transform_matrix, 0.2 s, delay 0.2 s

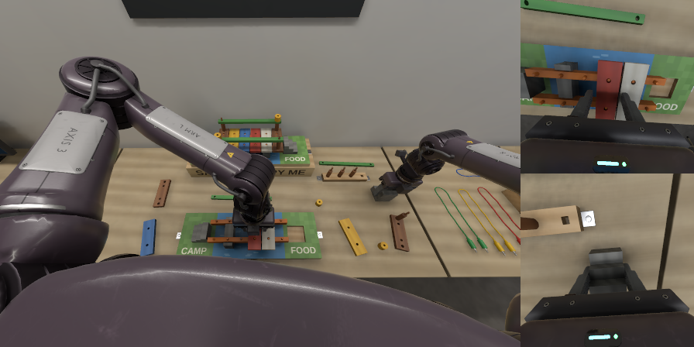R 513 -443 31, 0 0 -100, 13 -99 0, 56. L 288 48 95, 0 0 -100, 13 -99 0, 53. Base. Head 8 56. Camera 126 7 657, 55 8 -83, 13 -99 0
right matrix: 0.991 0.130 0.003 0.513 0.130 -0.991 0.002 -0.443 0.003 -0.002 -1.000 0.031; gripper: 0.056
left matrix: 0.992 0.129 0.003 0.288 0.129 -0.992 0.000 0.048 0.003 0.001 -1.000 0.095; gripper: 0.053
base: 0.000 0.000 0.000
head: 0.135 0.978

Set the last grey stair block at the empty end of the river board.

right matrix: 1.000 -0.021 0.002 0.494 -0.021 -1.000 0.005 -0.411 0.002 -0.005 -1.000 0.056; gripper: 0.046
left matrix: 0.990 0.138 0.002 0.300 0.138 -0.990 0.000 0.090 0.001 0.000 -1.000 0.112; gripper: 0.058
